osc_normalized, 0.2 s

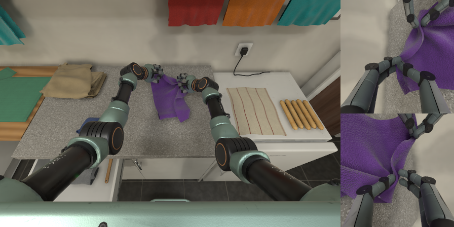R 751 -54 209, 68 47 -56, 63 0 78, 7, tips 0 -13 144, 12 11 146, -12 11 146. L 782 55 247, 66 -47 -59, -67 0 -74, 0, tips 0 8 143, 12 1 143, -12 -6 146. Base. Head 0 56. Camera 127 0 829, 55 0 -83, 0 -100 0

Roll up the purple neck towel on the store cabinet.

[0.006, 0.000, 0.015, 0.000, -0.035, 0.000, 0.67, 0.000, -0.010, 0.003, 0.000, 0.008, 0.000, 0.000, 0.010, 0.002, 0.000, 0.000, 0.000, 0.000, 0.000, 0.000, 1.00, 0.000, 0.000, 0.000, 0.000, 0.000, 0.000, 0.000, 0.000, 0.000, 0.000, 0.000, 0.000, 0.000, 0.000]
